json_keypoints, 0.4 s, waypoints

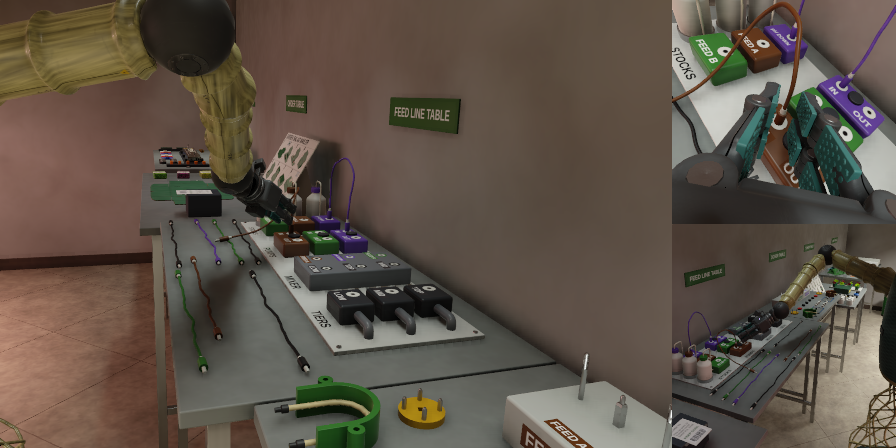R 832 -101 104, 75 42 -50, 49 -87 0, 20. Camera 215 -1279 378, 54 82 -22, 84 -54 4
{"arm": {"points": [741.9, -152.1, 164.1, 822.5, -83.6, 104.0, 842.2, -118.7, 103.9]}}

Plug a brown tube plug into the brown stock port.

{"arm": {"points": [721.7, -108.6, 194.0, 798.8, -59.0, 113.9, 812.6, -96.8, 114.0]}}
